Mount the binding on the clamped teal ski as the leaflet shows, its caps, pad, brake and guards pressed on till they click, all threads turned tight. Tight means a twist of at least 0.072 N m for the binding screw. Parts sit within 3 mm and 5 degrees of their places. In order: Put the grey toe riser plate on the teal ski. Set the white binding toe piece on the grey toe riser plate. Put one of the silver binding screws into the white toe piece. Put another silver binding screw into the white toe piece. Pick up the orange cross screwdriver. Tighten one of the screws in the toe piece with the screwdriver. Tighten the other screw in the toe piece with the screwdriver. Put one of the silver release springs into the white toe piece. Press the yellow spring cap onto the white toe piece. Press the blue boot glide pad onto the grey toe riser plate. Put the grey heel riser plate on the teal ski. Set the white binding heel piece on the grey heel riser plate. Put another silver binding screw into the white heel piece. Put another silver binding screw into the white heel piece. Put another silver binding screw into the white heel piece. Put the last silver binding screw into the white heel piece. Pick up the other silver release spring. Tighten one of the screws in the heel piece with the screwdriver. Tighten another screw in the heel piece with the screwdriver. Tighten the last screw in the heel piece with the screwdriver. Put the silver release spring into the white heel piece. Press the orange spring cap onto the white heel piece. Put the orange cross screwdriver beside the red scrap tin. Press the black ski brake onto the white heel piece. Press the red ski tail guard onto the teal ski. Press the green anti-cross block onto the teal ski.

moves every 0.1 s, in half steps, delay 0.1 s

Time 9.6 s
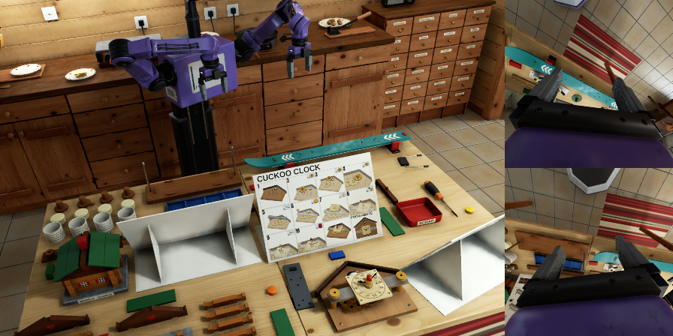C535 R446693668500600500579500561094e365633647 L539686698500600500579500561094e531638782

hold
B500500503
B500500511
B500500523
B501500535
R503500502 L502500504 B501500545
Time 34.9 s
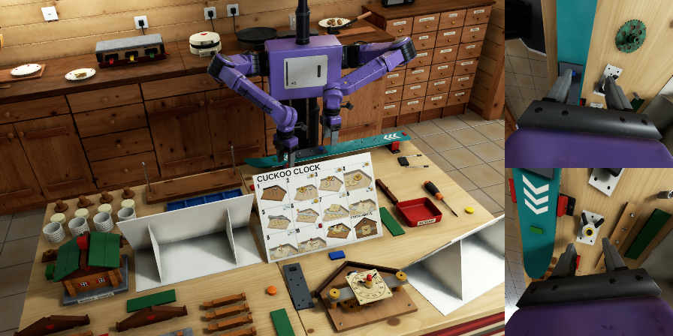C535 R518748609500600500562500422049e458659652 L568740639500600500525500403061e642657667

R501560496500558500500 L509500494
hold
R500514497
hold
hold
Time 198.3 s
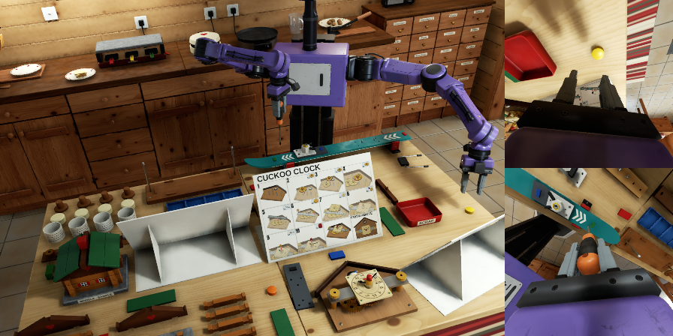C535 R513701633500600500444500417033e441647673 L681751549494596473598501482042e664680640

hold
L503516492
hold
hold
hold
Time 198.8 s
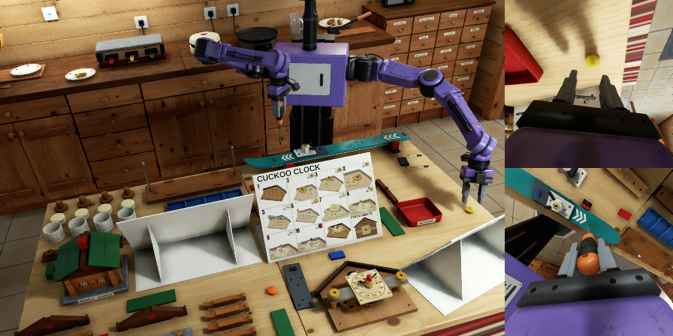C535 R513701633500600500444500417033e441647673 L682757549496596472599500486042e663681639

hold
hold
L505504494
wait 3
L507526498
L510548503
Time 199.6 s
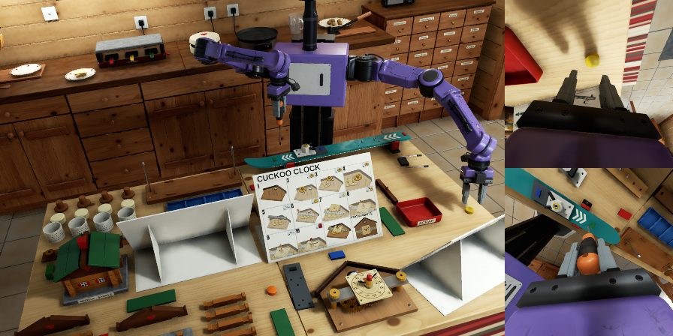C535 R513701633500600500444500417033e441647673 L682757549496596472599500486042e663682639

L510560503
L508556499501498498500
L506544495
L505534494
L505522494
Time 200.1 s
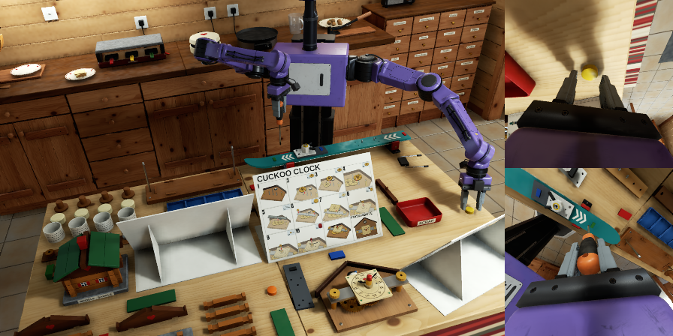C535 R514701633500600500444500417033e441647673 L683767550497596473599500487042e662685637

hold
hold
hold
L502504494
hold
hold
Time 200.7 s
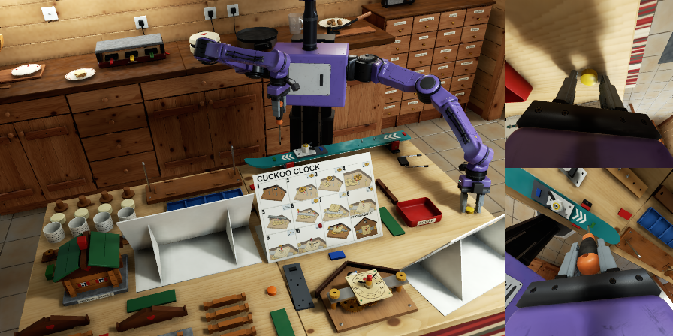C535 R513701633500600500444500417033e441647673 L683769550497596473599499487042e661687636

hold
L505504494502500501460
L503504492502500501460
L503504492500500500460
hold
L502504494500500500500
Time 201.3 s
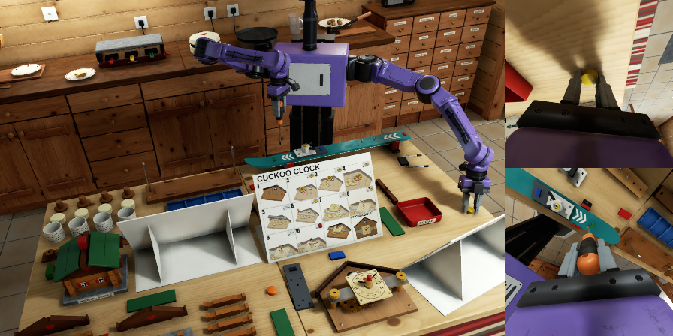C535 R513701633500600500444500417033e441647673 L683769550497596473599500487029e660687636

hold
hold
L505504494
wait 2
R498480483 L502466494
R496456469 L498430496500504500500
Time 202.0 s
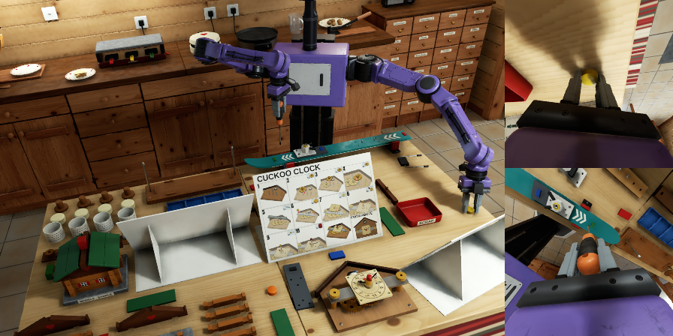C535 R513701633500600500444500417033e441647673 L683769550497596473599500487028e661687636

R495434456 L482404507500526500500e554450561
R495424451 L460406523502552501500e559464572
R496428452 L435424539502576501500
R497440458 L417448550502592501500
R497462470 L404470558502600501500
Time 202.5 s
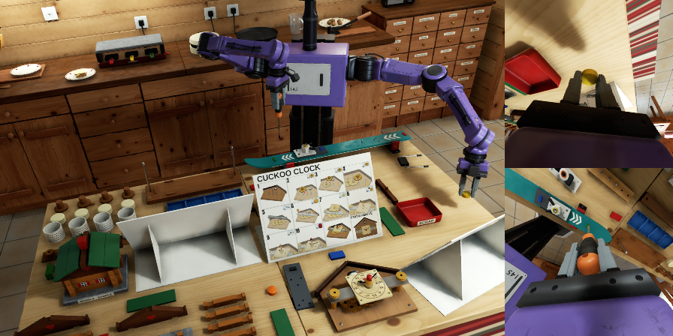C535 R513687625500600501444500417033e445642672 L676751554489596475591500459028e668680644

L396484564502602501500
L394490568500602503500
L395494569500604503500
L397496570500604503500
L397498570502604501500
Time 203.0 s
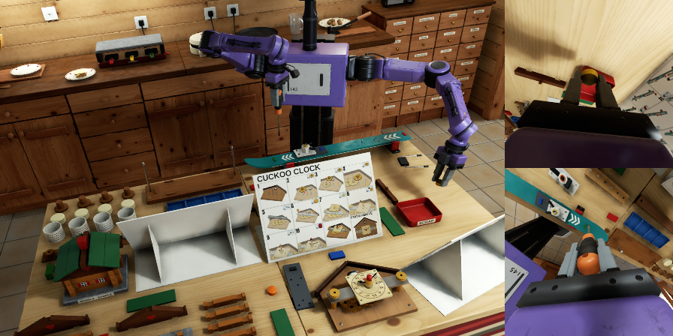C535 R512684622500600500444500417033e447640672 L653747570474596490534500406028e674679654

L397498570502604501500
L399498571502604501500
L400498570502602501500
L401498571502602501500
L403498569502602501500
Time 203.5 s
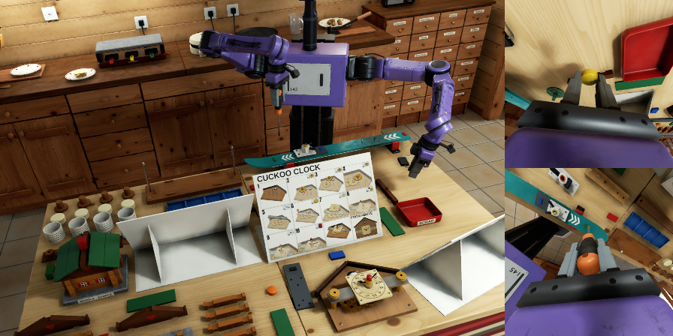C535 R512684622500600500444500417033e447640672 L634746583474596508470500405028e674679654

L403498569502602501500
L404496568502602501500e494500488
L405496569502602501500e487496480
L408496566502602501500e484496475
L408496566502602501500e479486472
